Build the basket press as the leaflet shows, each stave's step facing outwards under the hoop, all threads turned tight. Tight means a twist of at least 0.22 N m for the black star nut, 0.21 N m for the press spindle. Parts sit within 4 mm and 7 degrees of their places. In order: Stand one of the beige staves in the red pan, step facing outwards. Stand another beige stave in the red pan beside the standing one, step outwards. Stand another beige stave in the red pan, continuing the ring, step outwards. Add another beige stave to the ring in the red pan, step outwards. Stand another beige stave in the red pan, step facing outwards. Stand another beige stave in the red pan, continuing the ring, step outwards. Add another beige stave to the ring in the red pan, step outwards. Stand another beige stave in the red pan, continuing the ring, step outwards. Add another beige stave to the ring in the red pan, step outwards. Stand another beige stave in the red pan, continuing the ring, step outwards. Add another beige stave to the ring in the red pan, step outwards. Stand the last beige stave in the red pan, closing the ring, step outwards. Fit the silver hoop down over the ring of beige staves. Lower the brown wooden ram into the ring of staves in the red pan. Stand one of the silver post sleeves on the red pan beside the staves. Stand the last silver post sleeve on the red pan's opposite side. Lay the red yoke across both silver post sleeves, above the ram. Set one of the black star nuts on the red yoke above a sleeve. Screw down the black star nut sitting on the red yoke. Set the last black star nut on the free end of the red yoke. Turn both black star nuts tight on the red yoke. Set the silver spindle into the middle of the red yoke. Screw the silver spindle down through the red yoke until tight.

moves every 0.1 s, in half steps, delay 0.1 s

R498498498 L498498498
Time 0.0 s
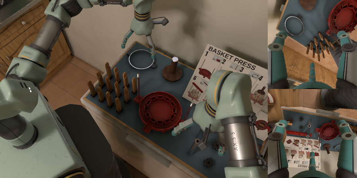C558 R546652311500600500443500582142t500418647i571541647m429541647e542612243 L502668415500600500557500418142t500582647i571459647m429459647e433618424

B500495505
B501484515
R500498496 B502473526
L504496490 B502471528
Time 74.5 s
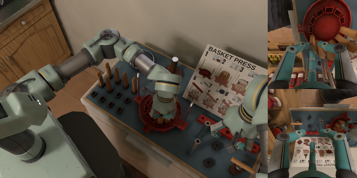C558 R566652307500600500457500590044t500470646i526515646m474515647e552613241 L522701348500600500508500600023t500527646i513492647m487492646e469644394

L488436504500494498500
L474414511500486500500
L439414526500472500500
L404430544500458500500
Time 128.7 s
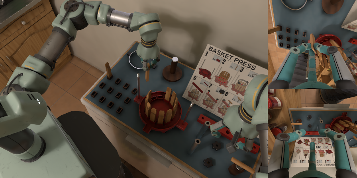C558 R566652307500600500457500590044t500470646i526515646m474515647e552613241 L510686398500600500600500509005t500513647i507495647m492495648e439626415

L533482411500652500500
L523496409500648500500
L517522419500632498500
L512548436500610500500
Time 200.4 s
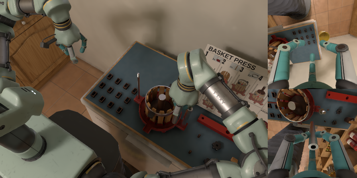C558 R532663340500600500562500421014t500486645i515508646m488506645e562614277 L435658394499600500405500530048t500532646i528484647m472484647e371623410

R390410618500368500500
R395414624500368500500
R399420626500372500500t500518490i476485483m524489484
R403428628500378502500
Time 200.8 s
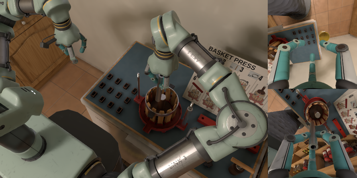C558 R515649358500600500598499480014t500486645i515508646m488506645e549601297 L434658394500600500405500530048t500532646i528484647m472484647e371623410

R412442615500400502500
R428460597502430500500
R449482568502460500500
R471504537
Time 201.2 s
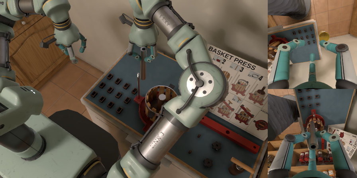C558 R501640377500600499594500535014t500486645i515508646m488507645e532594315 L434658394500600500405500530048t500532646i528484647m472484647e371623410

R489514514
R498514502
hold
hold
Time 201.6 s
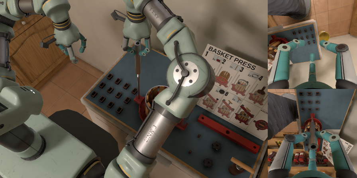C558 R498641382500600500590500543014t500486645i515508646m488507645e528594319 L434658394500600500405500530048t500532646i528484647m472484647e371623410

hold
hold
hold
hold
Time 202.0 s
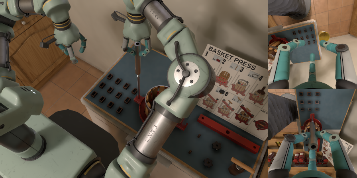C558 R498642382500600500590500543014t500486645i515508646m488507645e528595319 L434658394500600499405500530048t500532646i528484647m472484647e371623410

hold
R506498494
hold
hold
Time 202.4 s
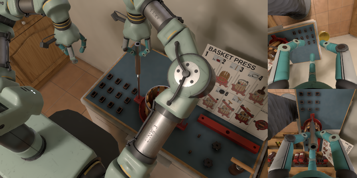C558 R498642382500600500590500543014t500486645i515508646m488507645e528595319 L434658394500600499405500530048t500532646i528484647m472484647e371623410

hold
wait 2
R500502496502500500500
R498506496504500500500
R498512496
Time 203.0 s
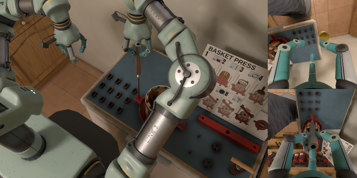C558 R498642382500600500590499543014t500486645i515508646m488507645e529595319 L434658394500600499405500530048t500532646i528484647m472484647e371623410

R500512496
R500514496
R500512496i475485482m524490484
R500514496
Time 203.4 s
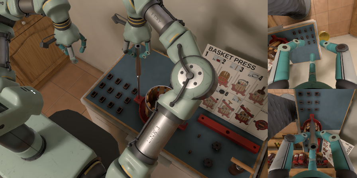C558 R498644382500600501590499543014t500486645i515508646m488507645e530596319 L434658394500600499405500530048t500532646i528484647m472484647e371623410

R500512496
R500512496
R500512496
R502514496
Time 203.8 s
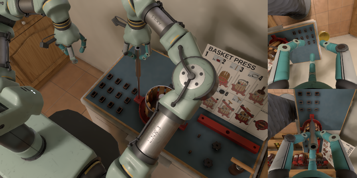C558 R498647382500600501590499543014t500486645i515508646m488507645e531597319 L434658394500600499405500530048t500532646i528484647m472484647e371623410

R502514496
R502514496
R500510496
hold
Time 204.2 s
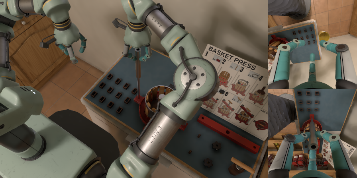C558 R498649382500600501590499543014t500486645i515508646m488507645e532599320 L434658394500600499405500530048t500532646i528484647m472484647e371623410

R500502496
hold
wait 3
R502506496
R502518496
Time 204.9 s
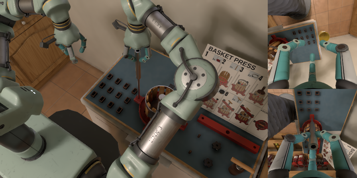C558 R498650382500600501590499543014t500486645i515508646m488507645e532600320 L434658394500600499405500530048t500532646i528484647m472484647e371623410

R502538496t501517491i474486482m523489485
R500558498
R500582496
R500600496
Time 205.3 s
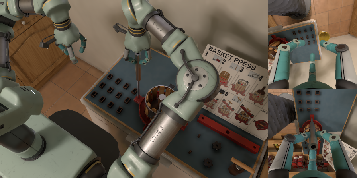C558 R498655382500600501590499543014t500486645i515508646m488507645e534602321 L434658394500600500405500530048t500532646i528484647m472484647e371623410

R500612496
R500618496
R500620496
R500620498
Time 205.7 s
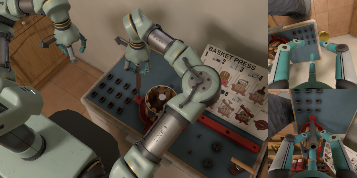C558 R498671382501600501590499543014t500485645i515508646m488507645e538612323 L434658394500600499405500530048t500532646i528484647m472484647e371623410

R500606498
R500590498
R500566496
R500548496
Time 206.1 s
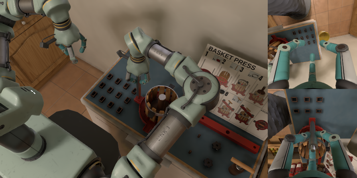C558 R498690382500600501590499543014t500485645i515508646m488507645e541624326 L434658394500600499405500530048t500532646i528484647m472484647e371623410

R500532496
R500522496
R500514496
hold
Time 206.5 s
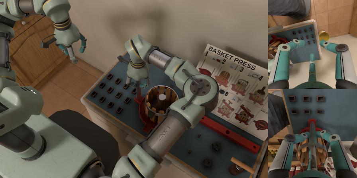C558 R498696382500600501590499543014t500485645i515508646m488507645e542627327 L434658394500600499405500530048t500532646i528484647m472484647e371623410

hold
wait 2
R500500498t501513493i480489487m518492490
Rt500505498i493496496m506497497
R500498498t500499500i501500500m499500500
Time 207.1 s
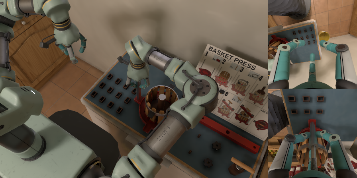C558 R498696382500600502590499543017t500485646i516509646m487508646e542627327 L434658394500600500405500530048t500532646i528484647m472484647e371623410

Rt500498500i501501500m498501500
Rt500497500i502501500m498501500
R500494496t500496500i503502500m497502500
R500484496t500487500i511506500m487508500
R500468496t500480501i517510501m481511501
R500434496i513508501m484509501
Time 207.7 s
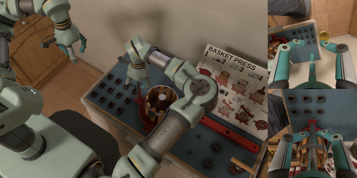C558 R498696382500600501590499543028t500478646i520511646m482510646e542627327 L434658394500600499405500530048t500532646i528484647m472484647e371623410

R502400496m491505500
R504370496500502500500
R512360496500506500500
R540376493500522500500t500499500
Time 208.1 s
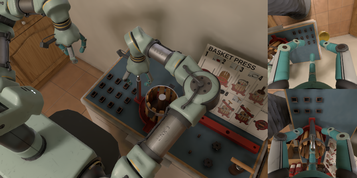C558 R498681382501600502591499542061t500462647i533519647m467519646e539616324 L434658394500600499405500530048t500532646i528484647m472484647e371623410

R574404487500542502500
R617446482500566502500
R651482478500586502500
R669512472500598502500
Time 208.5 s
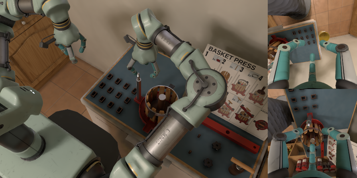C558 R507668381500600501597499526061t500461647i533519647m466519646e541610318 L434658394500600499405500530048t500532646i528484647m472484647e371623410

R675532465500606500500
R670546454498608500500
R664554444498608500500
R658562432498608500500
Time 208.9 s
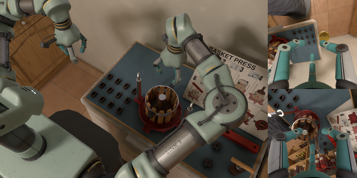C558 R536672376500600501594501466062t500461647i533519647m466519646e554616305 L435658394500600499405500530048t500532646i528484647m472484647e371623410

R653566424500608500500
R649572416500608500500
R645576413500608500500
R639578409500608500500
